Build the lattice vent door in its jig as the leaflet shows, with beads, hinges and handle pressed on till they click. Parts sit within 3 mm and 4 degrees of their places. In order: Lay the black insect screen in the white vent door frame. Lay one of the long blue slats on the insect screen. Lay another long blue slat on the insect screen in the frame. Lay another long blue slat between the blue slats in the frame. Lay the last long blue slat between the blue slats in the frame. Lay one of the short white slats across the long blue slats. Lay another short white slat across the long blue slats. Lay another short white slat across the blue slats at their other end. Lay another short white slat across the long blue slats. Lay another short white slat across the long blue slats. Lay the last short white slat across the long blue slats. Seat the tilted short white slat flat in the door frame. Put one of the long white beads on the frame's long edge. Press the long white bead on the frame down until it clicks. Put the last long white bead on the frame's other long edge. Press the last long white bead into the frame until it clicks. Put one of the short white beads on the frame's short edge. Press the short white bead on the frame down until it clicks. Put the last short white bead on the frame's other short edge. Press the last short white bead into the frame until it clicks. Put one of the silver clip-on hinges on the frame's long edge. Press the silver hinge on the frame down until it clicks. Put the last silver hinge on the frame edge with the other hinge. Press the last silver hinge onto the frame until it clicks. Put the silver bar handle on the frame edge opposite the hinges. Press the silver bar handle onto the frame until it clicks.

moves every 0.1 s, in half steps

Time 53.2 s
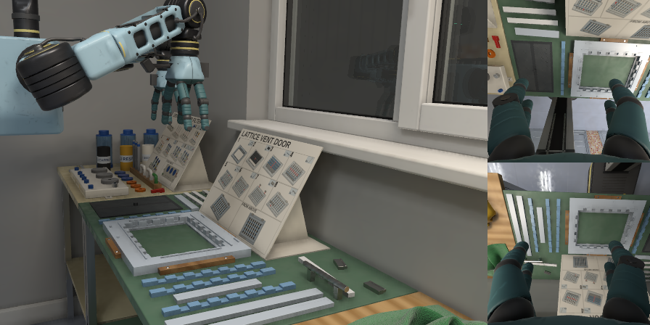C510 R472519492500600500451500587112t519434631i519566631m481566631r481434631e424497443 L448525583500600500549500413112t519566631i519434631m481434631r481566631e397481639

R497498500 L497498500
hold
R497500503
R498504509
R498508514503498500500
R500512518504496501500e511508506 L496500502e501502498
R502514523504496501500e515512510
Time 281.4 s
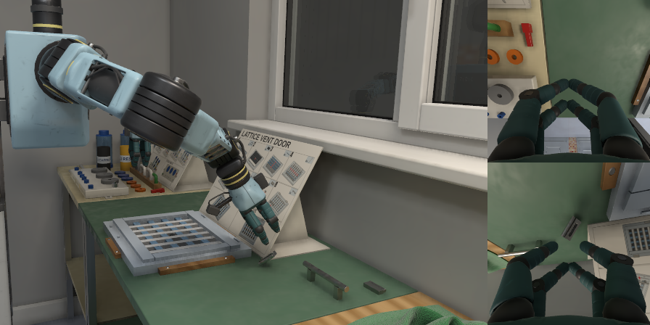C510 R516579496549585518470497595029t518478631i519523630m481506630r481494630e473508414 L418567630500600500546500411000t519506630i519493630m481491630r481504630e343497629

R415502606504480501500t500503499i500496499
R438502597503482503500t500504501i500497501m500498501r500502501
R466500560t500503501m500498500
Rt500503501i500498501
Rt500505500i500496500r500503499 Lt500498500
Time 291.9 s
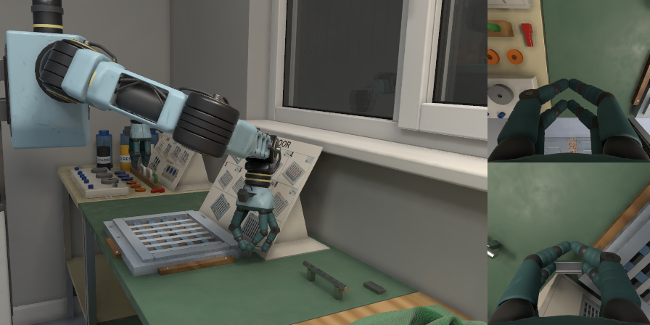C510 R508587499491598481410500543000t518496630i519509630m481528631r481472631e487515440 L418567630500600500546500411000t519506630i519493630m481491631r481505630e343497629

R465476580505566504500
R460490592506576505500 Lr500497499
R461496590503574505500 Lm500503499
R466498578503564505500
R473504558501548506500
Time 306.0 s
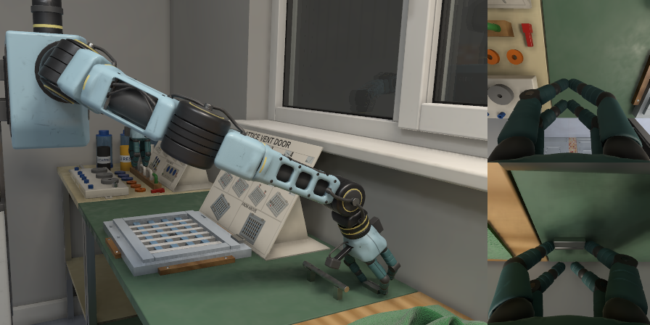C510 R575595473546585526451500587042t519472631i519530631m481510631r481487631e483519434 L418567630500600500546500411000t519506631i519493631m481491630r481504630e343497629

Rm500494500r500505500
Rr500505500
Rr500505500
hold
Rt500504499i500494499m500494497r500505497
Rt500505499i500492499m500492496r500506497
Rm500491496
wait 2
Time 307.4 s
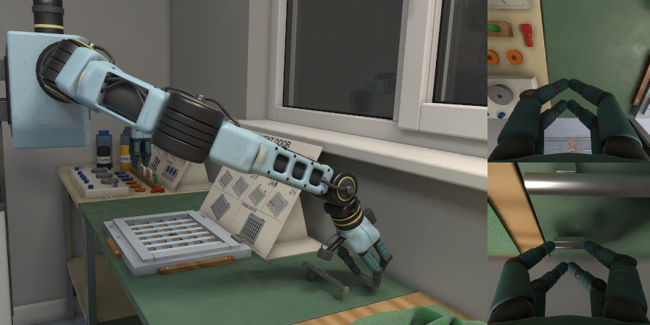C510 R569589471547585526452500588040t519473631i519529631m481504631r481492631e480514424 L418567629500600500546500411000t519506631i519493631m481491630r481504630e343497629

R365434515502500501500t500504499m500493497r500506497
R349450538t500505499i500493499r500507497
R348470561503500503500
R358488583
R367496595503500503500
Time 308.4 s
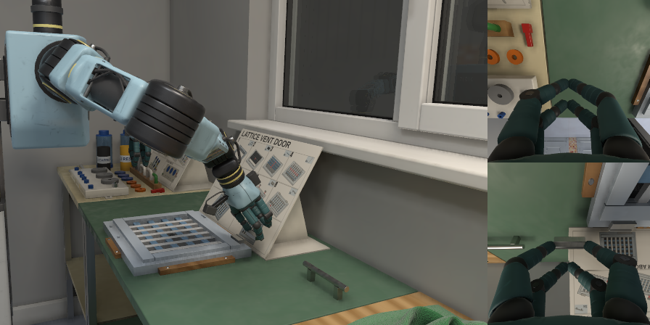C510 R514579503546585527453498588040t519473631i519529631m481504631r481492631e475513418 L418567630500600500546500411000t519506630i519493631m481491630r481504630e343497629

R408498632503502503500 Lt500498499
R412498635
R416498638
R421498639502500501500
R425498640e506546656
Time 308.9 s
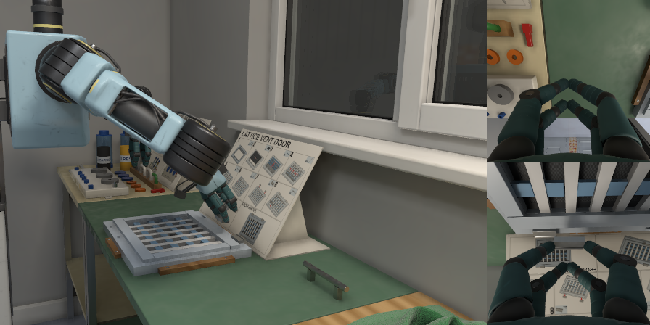C510 R492579537545585527454496589040t519473631i519529631m481504631r481492631e483529447 L418567630500600500546500411000t519506630i519493631m481491630r481504630e343497629

R429498641503500500500e493532655
R436502639503500500500
R455518626
R475532609504500501500t500504499r500506497
R492538579i500492499m500493497r500507498
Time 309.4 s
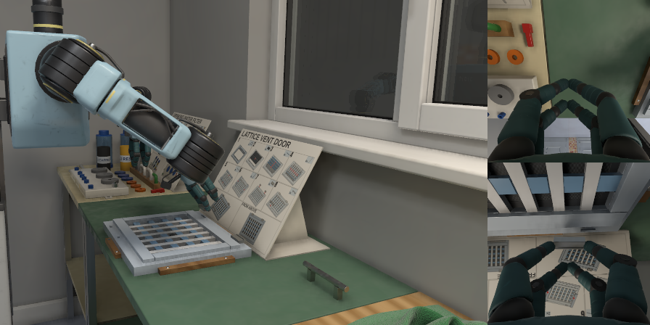C510 R480582567545585527455496589040t519473631i519529631m481504631r481492631e478535479 L417567630500600500546500411000t519506630i519493631m481491630r481504630e343497629

R499532551
R502520525
R505512509r500507497
R504506501
Rt500503500i500495499m500494498r500505498
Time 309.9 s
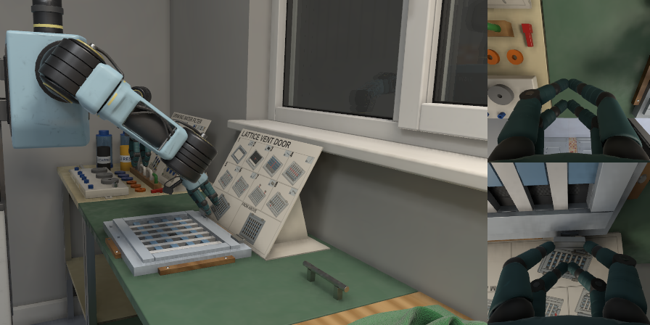C510 R480587575545585528455495589040t519473631i519529631m481504631r481492631e475536485 L418567630500600500545500411000t519506630i519493631m481491630r481504630e343497629

hold
R500500497
Rm500494497
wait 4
R501498496
hold
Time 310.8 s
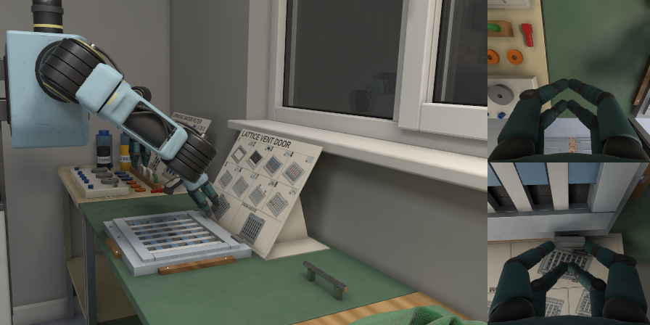C510 R480587575545585528454494589040t519473631i519529631m481505631r481492631e475536485 L418567630500600500546500411000t519506630i519493631m481491630r481504630e343497629

Lm500504499
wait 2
R500502497
R500506497
R498510496
R497510497
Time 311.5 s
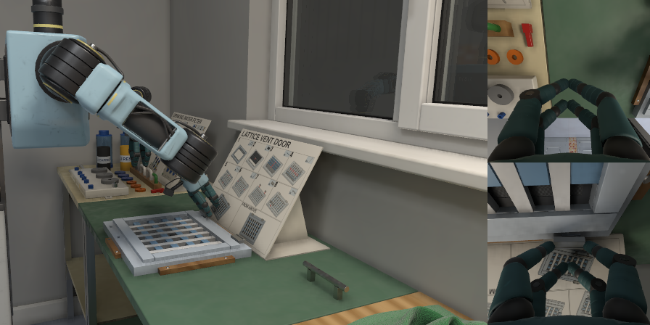C510 R480588575545585529454494589040t519473631i519529631m481505631r481492631e475536485 L418567630500600500546500411000t519506630i519493631m481492630r481505630e343497629

R494506498
R493502499498500499500
R493500502496500499500
R496502502494500498500
R500502500493500496500
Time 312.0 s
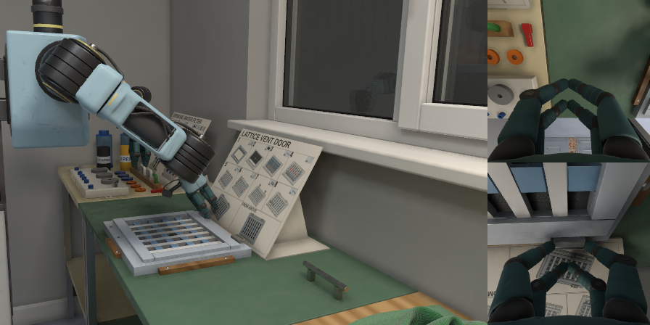C510 R479589575546585527454497589040t519473631i519529631m481505631r481492631e474536486 L418567630500600500546500411000t519506630i519493631m481492630r481505630e343497629

R503502497493500496500
R500502497
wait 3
Rt500501500i500497500m500497499r500502499
Rt500499500i500499500m500501500r500501500
Rt500498500i500502500m500502500r500498500
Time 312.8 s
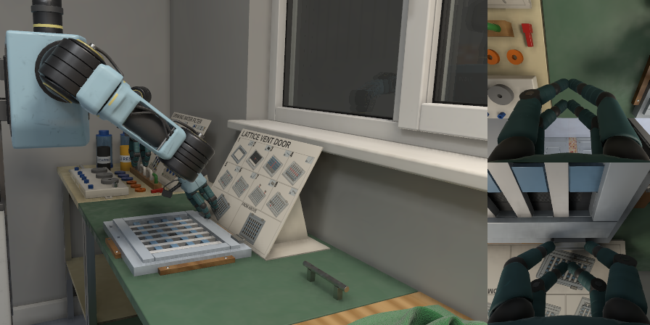C510 R479590575547585524454500589041t519473631i519530631m481505632r481492632e473536488 L418567630500600500546500411000t519506630i519493631m481492630r481505630e343497629

Rt500496500i500504500m500504500r500496500
Rt500489500i500511500m500515500r500484500
Ri500515499m500528499r500475499
Rt500495500i500515499
Rt500502500i500507499m500516499
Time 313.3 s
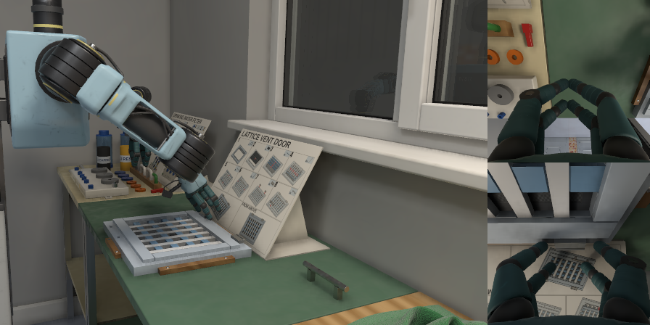C510 R480590575547585524454500589066t519463631i519545631m481530631r481469631e473536488 L418567630500600500546500411000t519506630i519493631m481492630r481505630e343497629

Ri500497500
Ri500491500r500498500
Ri500489500
Ri500492500 Lm500503498
R497492497
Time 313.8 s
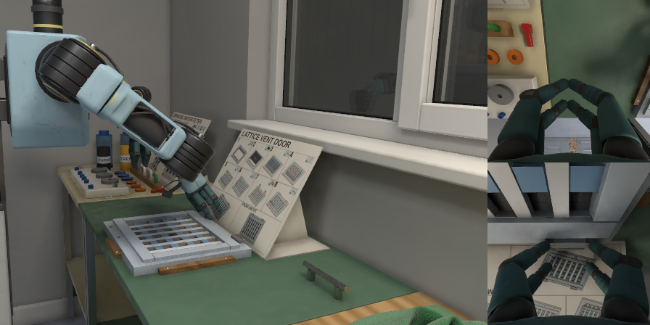C510 R480590575547585524454500589055t519466631i519536631m481534631r481466631e473536488 L418567630500600500546500411000t519506630i519493631m481492630r481505630e343497629

R494484498
R494480498t500512500i500489500m500488500r500512500 Lm500503499
Ri500488500
Rt500512500i500488500m500488500r500512500
Rt500511500i500488500m500488500r500512500
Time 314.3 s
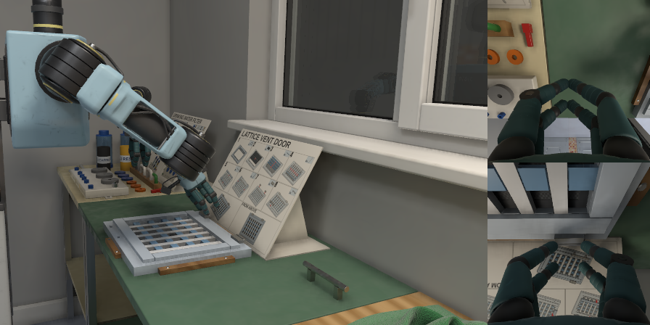C510 R479587575547585524454500589029t519478631i519524631m481522631r481477631e474536488 L418567630500600500546500411000t519506630i519493631m481491630r481504630e343497629

Rt500505500i500490500m500495500r500505500
Rt500506500i500495500m500495500r500505500 Lt500499499
Rt500501500m500499500r500502500
Rt500505498i500496498m500493498r500507498
Rt500501500i500498500m500498500r500503500
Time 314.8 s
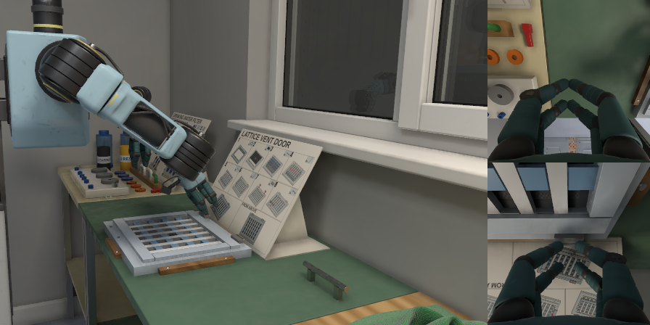C510 R479587575547585524454500589015t519485631i519516631m481516631r481484631e474536488 L418567630500600500546500411000t519507630i519493631m481491630r481504630e343497629

Rt500504499i500494498m500494498r500506498
R500502497t500507498i500489496m500489496r500510496
R500508497t500499501i500500501m500501501r500499501
R500514497t500497501 Lt500498500m500504499
R497518497t500495502
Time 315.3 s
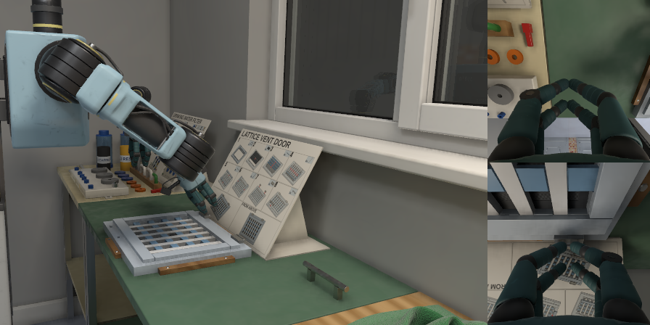C510 R479588575547585524454500589003t518490629i519510629m481512631r481487631e473536488 L417567630500600500546500411000t519507631i519493631m481491630r481504630e343496629

R500522497t500494502i500506502
R500524497500500500500t501494502i500507503
R501524496t501493503i500508503
Rt501492503i500509504 Lt500497499
R501524496t501491504i500511504
hold
Rt502490504i500513505 Lt500498499
Rt502489504i500514505
R501516496t502488504i500515505
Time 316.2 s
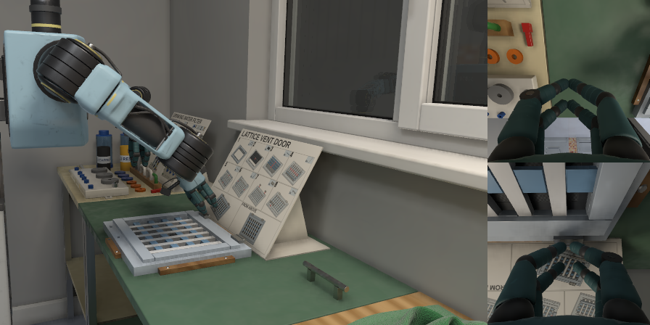C510 R478588575547585524454500589004t518489629i519509629m481514631r481486631e473536488 L417567629500600500546500411000t519506631i519493631m481491631r481505630e343497629

R501504496t502487505i500516506
R499494494t502486505i500517506
R496486492t502487504i500517505
R491480490
R485472490t500500499i500502500
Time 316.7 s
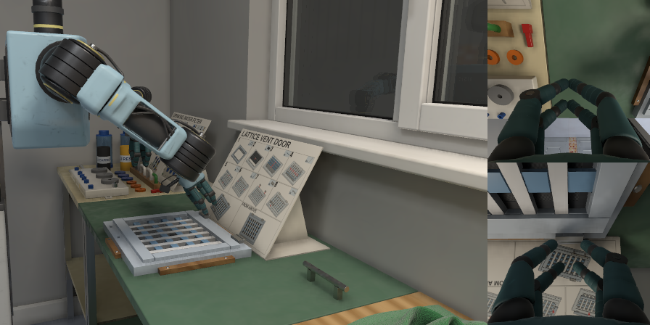C510 R478585574547585524454500589034t520476634i519526635m481514631r481486631e474536488 L418567630500600500546500411000t519506631i519493631m481491631r481505630e343497629

R482470490t499507498i500492498
R484474492t499509498i500489497e506490502
R489484494t499507498i500491497
R495492496
hold
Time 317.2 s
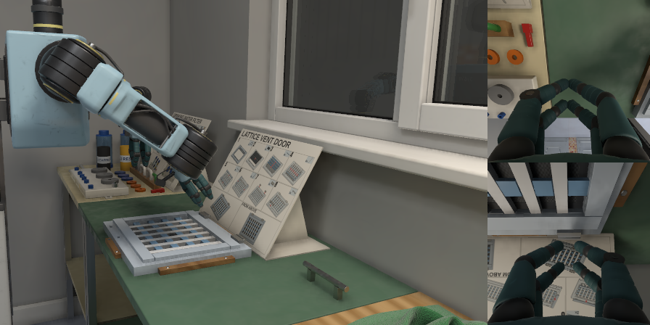C510 R475581573547585524454500589015t519485631i519516632m481514631r481486631e475534488 L418567630500600500546500411000t519506631i519493631m481491631r481505630e343496629

hold
B499499500
B492494500
R498498496 B481485499
B473479499
B472479499
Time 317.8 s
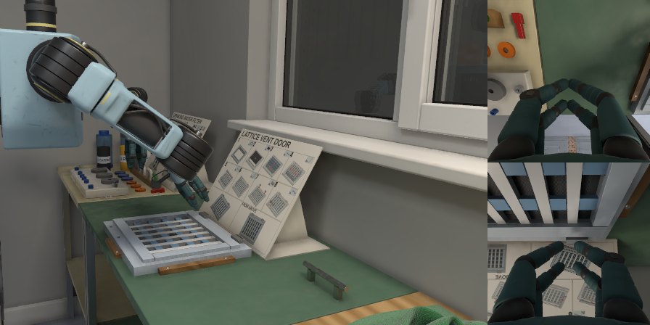C510 R473582568547585523455501589013t519486631i519515631m481514631r481486631e471534479 L415568624500600499545499411000t519506631i519493631m481491631r481505630e339496621

B480485499
hold
Lm500503499
hold
hold
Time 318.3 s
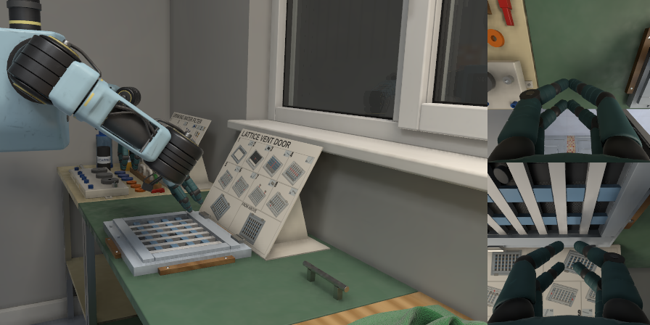C510 R469582560547585523455500589013t519486631i519515631m481514631r481486631e468534474 L412568617500600499545499411000t519506631i519493631m481491631r481505630e337496616

hold
hold
hold
hold
hold
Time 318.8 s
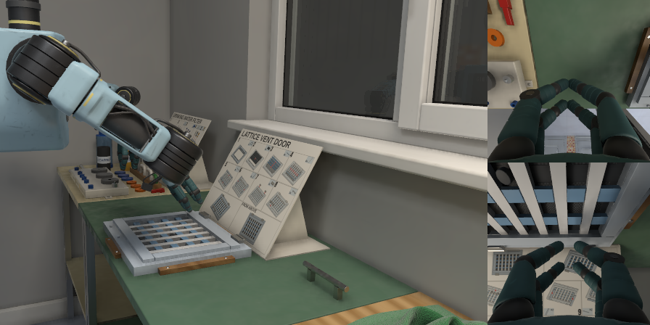C510 R469581559547585524455500589013t519486631i519515631m481514631r481486631e468534474 L412567616500600500545500411000t519506631i519493631m481491631r481505630e337496615

hold
hold
R507498485503504503500t500495500i500504500m500505500r500495500
R518498468505512507500
R540500437508524515500t500496500
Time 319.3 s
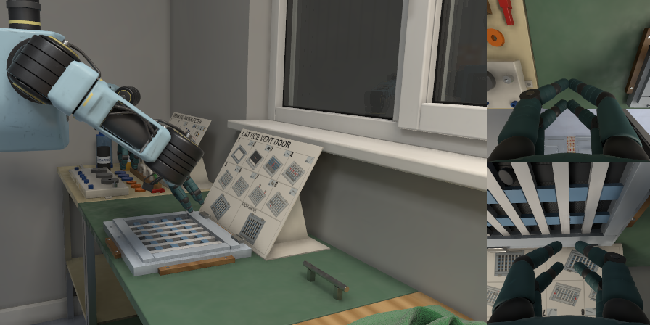C510 R470581557546585524457498590019t519482631i519518631m481517631r481483631e469535471 L411567616500600500545500411000t519506631i519493631m481491631r481505630e337496615

R555500408511536522500
R574498382514546527500
R585498370514552530500
R593498364511556530500
R597498365510560532500e506482383
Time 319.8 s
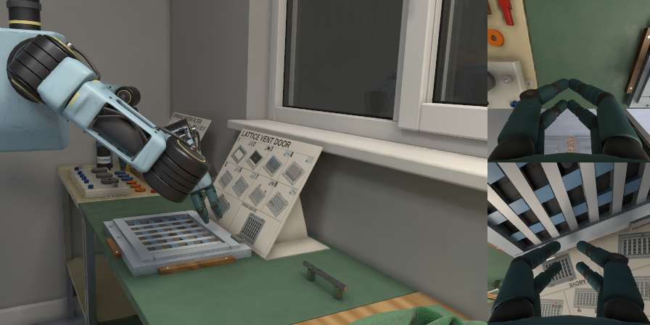C510 R487581532535592518492483598022t519481631i519519631m481519631r481481631e473536446 L412567616500600500545500411000t519506631i519493631m481491631r481505630e337496615

R600498364508562530500e501474392
R601498366507562529500e497470404 Lt500499499
R603500370504560527500
R606498372502562525500
R611498376501562524500 Lt500498499
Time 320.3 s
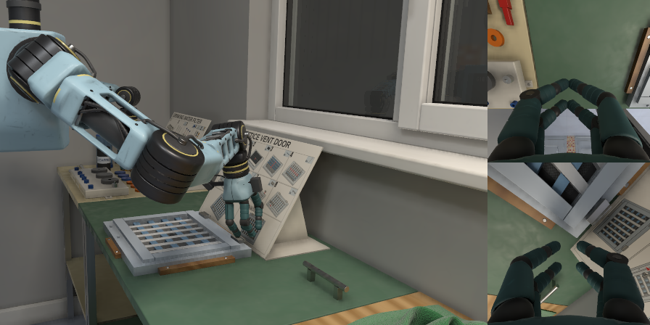C510 R510581502520598510543482589022t519481631i519519631m481519631r481481631e473530425 L412567616500600500545500411000t519507630i519493631m481491631r481505630e337496615

R615498380499562523500
R619498388498562522500
R617498397496560520500
R606498416496552517500
R589498436494542513500
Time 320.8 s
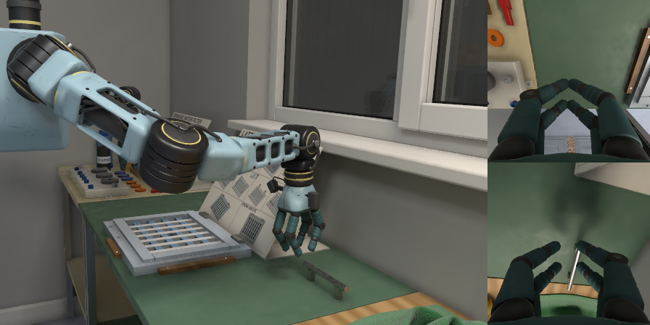C510 R536581478504600503581495559022t519481631i519519631m481519631r481481631e476525426 L412567616500600500545500411000t519507630i519493631m481491631r481505630e337496615

R563498459494530508500
R540498476495518503500
R520500488497510500500
R507502495
hold
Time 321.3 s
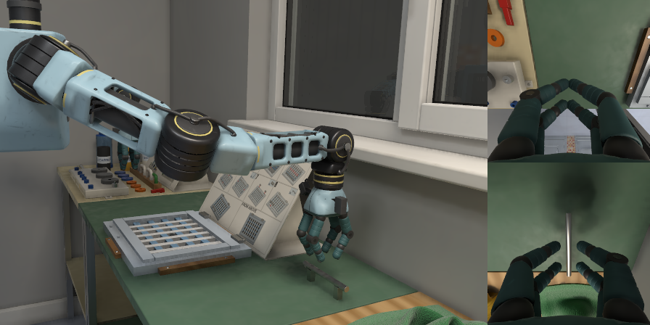C510 R546581472499600501589500546022t519481631i519519631m481519631r481481631e480523433 L412567616500600500545500411000t519507630i519493631m481491631r481505630e337496615

R498502499
hold
hold
hold
Lt500497499
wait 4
R497498500
hold
Lt500498499
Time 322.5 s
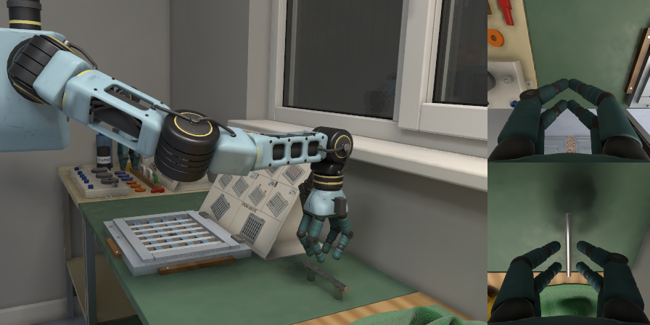C510 R546581472500600500589500546022t519481631i519519631m481519631r481481631e480523433 L412567616500600500545500411000t519506630i519493631m481491631r481505630e337496615

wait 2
R497516500
R494534501
R496546499
R497544500
R498536499
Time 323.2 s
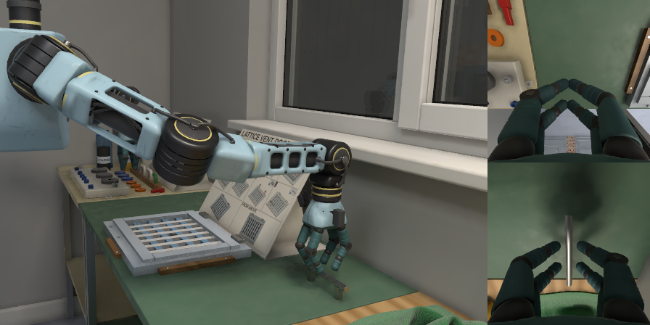C510 R545588472500600500589500546022t519481631i519519631m481519631r481481631e479525435 L412567616500600500545500411000t519506630i519493631m481491631r481505630e337496615

R498526499
R498514499
R497506500
hold
hold
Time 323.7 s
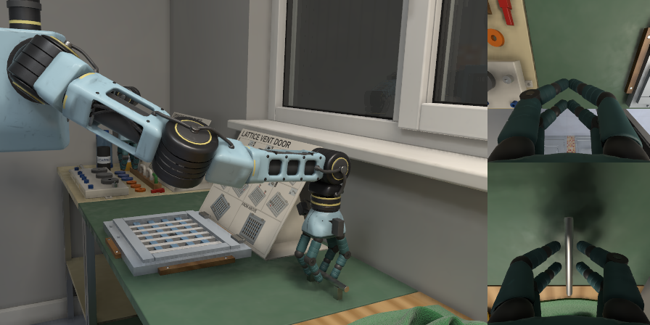C510 R545592473500600500589500546022t519481631i519519631m481519631r481481631e478526436 L412567616500600500545500411000t519506630i519493631m481491631r481505630e337496615

hold
Rt500505500i500495500m500494500r500506500
hold
R498498499500498500500t500505500i500495500m500494500
Rt500505500i500494500m500494500r500506500
Rt500505500i500495500m500494500r500506500
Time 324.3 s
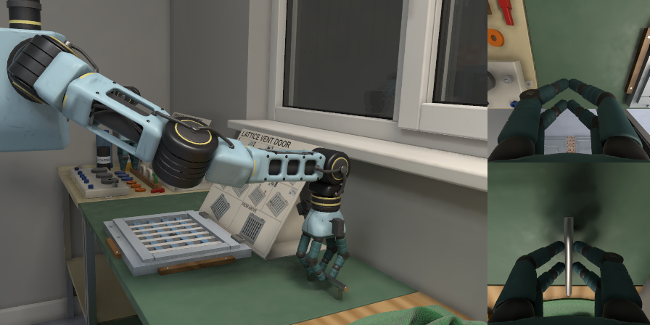C510 R545592473500600500588500547010t519487631i519513631m481513632r481487632e479526436 L412567616500600500545500411000t519506630i519493631m481491631r481505630e337496615

Rt500505500i500494500m500498500r500501500
Rt500504498i500493497m500492497r500507497
R498498499t500509495i500484492m500482491r500516492
R498486499t500515492i500475486m500474485r500525486
R496470499t500516492i500475486m500474485r500526486
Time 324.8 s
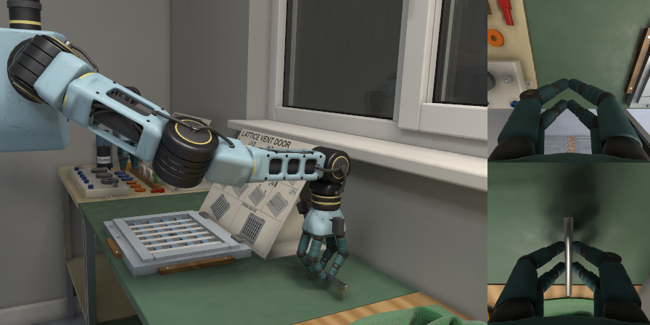C510 R545591473500600500588500547006t519489630i519511631m481511631r481489631e479526436 L412567616500600500545500411000t519506630i519493631m481491631r481505630e337496615

R485454506r500525486
R469446513m500475486e498488467
R439454530
R410470545
R383486559
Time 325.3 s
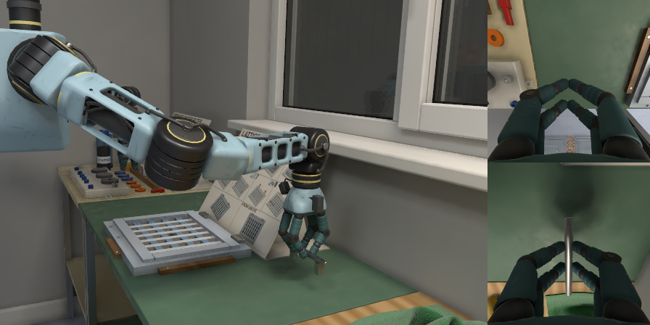C510 R536582478501600500588499547006t519489630i519511631m481511631r481489631e477525428 L412567616500600500545500411000t519506630i519493631m481491631r481505630e337497615

R370496566
R360500571
R357500571
R356500573
R359500573
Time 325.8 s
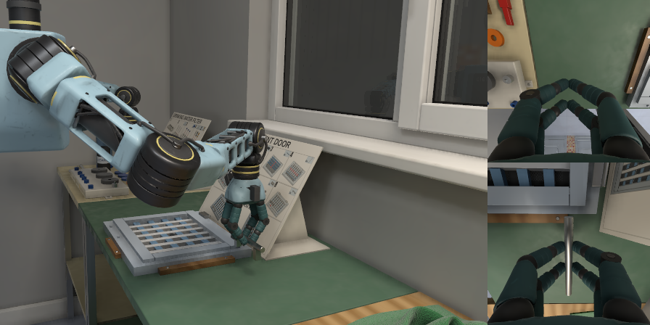C510 R505582493501600500588499547006t519489630i519511631m481511631r481489631e472531424 L412567616500600500545500411000t519506630i519493631m481491631r481505630e337497615

R358500574
R358500574
R356500573
R357500571e489534566
R359498573e498520574
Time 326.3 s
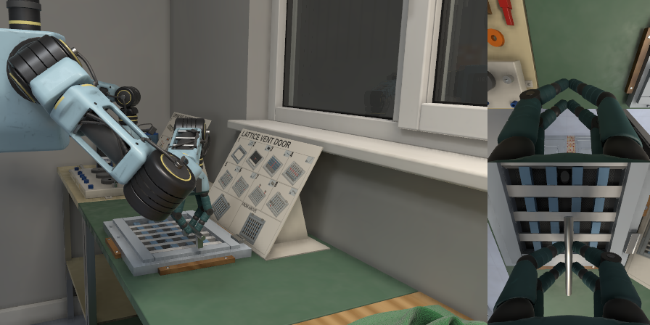C510 R470582511501600500588500547006t519489630i519511631m481511631r481489631e469540435 L412567616500600500545500411000t519506630i519493631m481491631r481505630e337497615

R359498573e508506584
R360498571e510496594
R360498571e508490606
R363498571e500486612
R368500568e489484616
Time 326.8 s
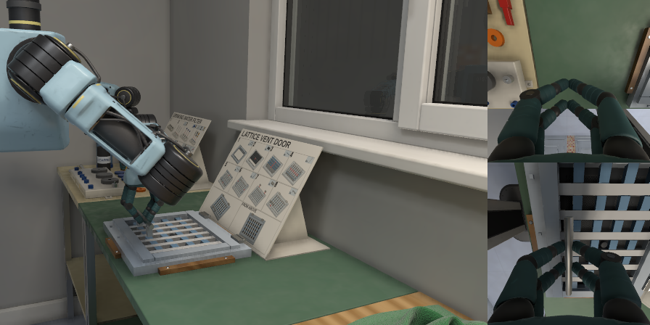C510 R439582528501600500588500547006t519489630i519511631m481511631r481489631e470540457 L412567616500600500545500411000t519506630i519493631m481491631r481505630e337497615

R385500557e475492602
R405500546
R432506532
R456514521
R477514509
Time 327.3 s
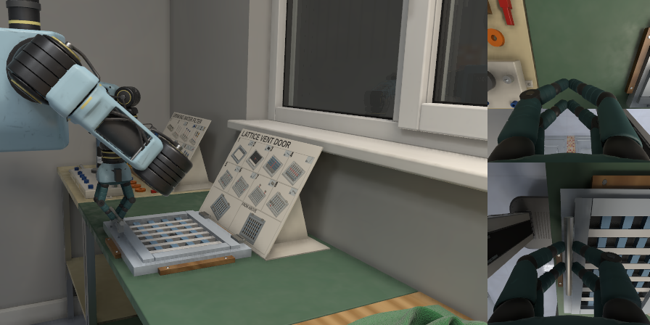C510 R421584537500600499588500547006t519489630i519511631m481511631r481489631e463540474 L411567616500600500545500411000t519506630i519493631m481491631r481505630e337496616

R490510502
R498504499
hold
Li500502498
Lm500504498
hold
Li500503499
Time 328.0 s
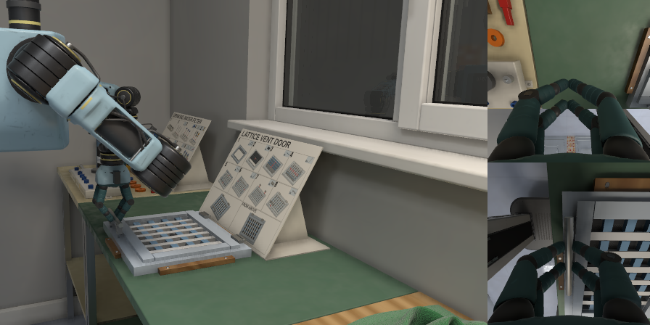C510 R421585537500600500588500547006t519489630i519511631m481511631r481489631e463541474 L412567616500600500545500411000t519506630i519493630m481492630r481505630e337496615

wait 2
Lm500503499
R500500497
R500504500
R500508500
R498508499
R495506496
R494502495
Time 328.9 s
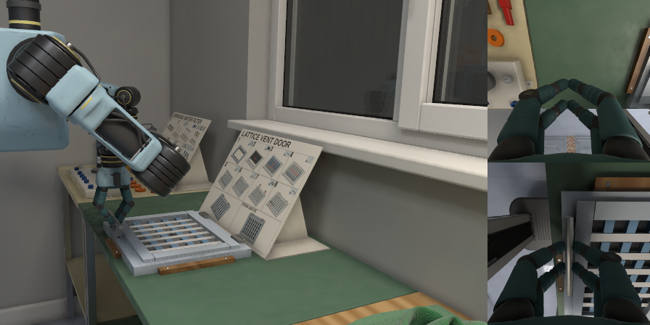C510 R421586537500600500588500547006t519489630i519511631m481511631r481489631e462541474 L412567616500600500545500411000t519506630i519493630m481491630r481505630e337496615

R492500494
hold
R497500500
R502500501
R503500503
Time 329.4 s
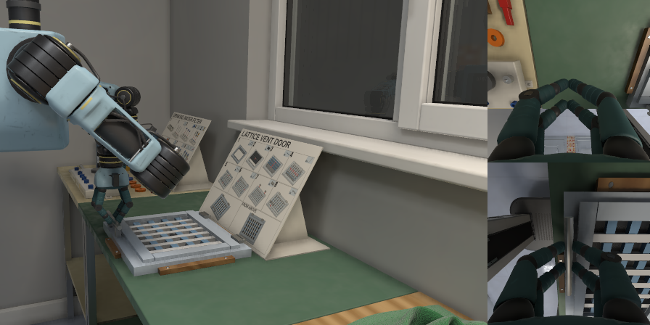C510 R420586537500600500588500547006t519489630i519511631m481511631r481489631e462541474 L412567616500600500545500411000t519506630i519493630m481491630r481505630e337496615

R503500500
R501502498
R500504497 Li500504499
hold
hold
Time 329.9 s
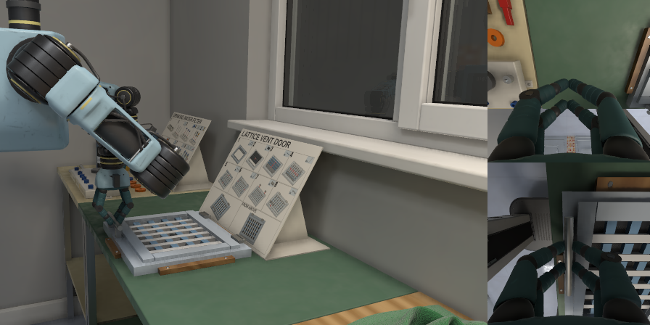C510 R420587537500600500588500547006t519489630i519511631m481511631r481489631e462541474 L412567616500600500545500411000t519506630i519493630m481491630r481505630e337496616

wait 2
Rt500514494i500477487m500476487r500524487
Rt500507497i500488495m500488495r500512495
Rt500499500i500501500m500501500r500499500
Rt500498500i500502500m500502500r500498500
Rt500496500i500504500m500504500r500496500
Rt500494500i500506500m500507500r500494500
Rt500494501i500506500r500494500
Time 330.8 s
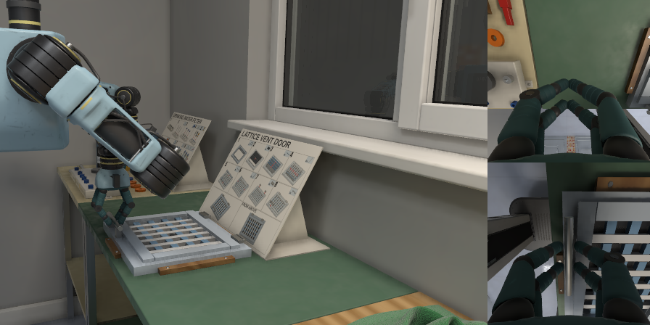C510 R420587537500600500588500547017t519483631i519517631m481517631r481483631e462541474 L412567616500600500545500411000t519506630i519493630m481491630r481505630e337496615

Ri500504500r500496500
Rt500500501i500499500m500499500r500501500
R498490496t500505500i500495500m500494500r500505500
R498478496t500506500
R500476497t500506500i500495500m500494500r500505500
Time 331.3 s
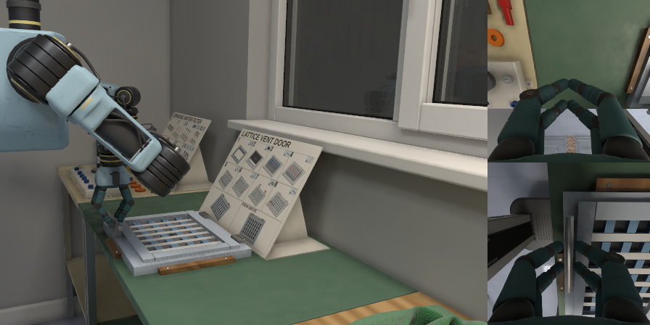C510 R420585537500600500588500547013t519486631i519515631m481514632r481485631e462541474 L412567616500600500545500411000t519506630i519493630m481491630r481505630e337496615

Rt500506500i500495500m500494500r500505500
Rt500506500i500495500m500494500r500505500 Li500503499
R498498499t500506500i500495500m500494500r500505500
Rt500506500i500495500m500494500r500506500
Ri500495500r500506500
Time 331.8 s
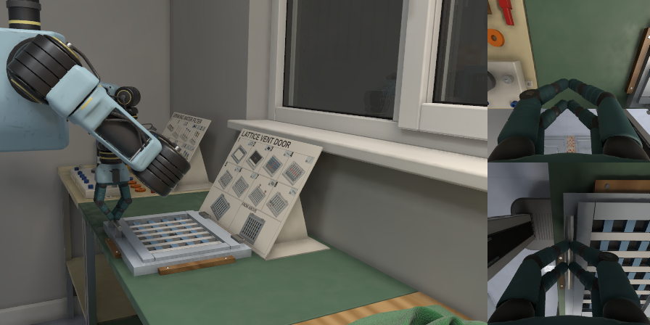C510 R420584537500600500588500547000t519494632i519509631m481507632r481492631e462541474 L412567616500600500545500411000t519506630i519493631m481491630r481505630e337496615

R500502497t500505498i500494498m500493497r500506498
R500508497t500513494i500481491m500481490r500518491
R500514497t500517491i500475486m500475485r500524486
R500518497t500529480i500460467m500459466r500539467
R500520497t500526483i500464473m500463472r500535473
